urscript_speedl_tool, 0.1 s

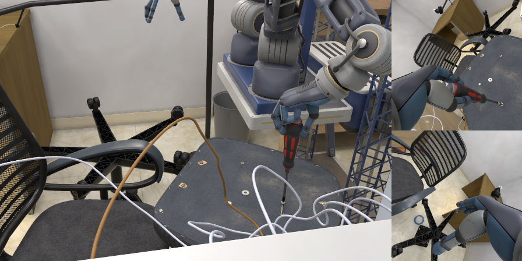R -90 337 1220, 0 100 0, -98 0 -18, 81, tips 13 -10 103, 18 89 104, 3 90 105, -11 90 102. L 194 409 689, -5 100 1, 92 4 -40, 21, tips 13 -19 104, 20 -53 105, 6 -54 105, -8 -36 47. Camera 1289, 0 51 86, 100 -1 0

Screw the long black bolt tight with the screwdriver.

speedl(in_tool([0.001, 0.000, 0.000, 0.00, 0.00, 0.00]), a=5) # right
rq_move(0) # right
set_thumb([0.000, 0.000, 0.000]) # right
set_index([0.000, 0.000, 0.000]) # right
set_middle([0.000, 0.000, 0.000]) # right
set_ring([0.000, 0.000, 0.000]) # right
speedl(in_tool([-0.007, -0.001, -0.001, -0.04, -0.10, -2.20]), a=5) # left
rq_move(234) # left
set_thumb([0.000, 0.000, 0.000]) # left
set_index([0.000, 0.000, 0.000]) # left
set_middle([0.000, 0.000, 0.000]) # left
set_ring([0.000, 0.000, 0.000]) # left
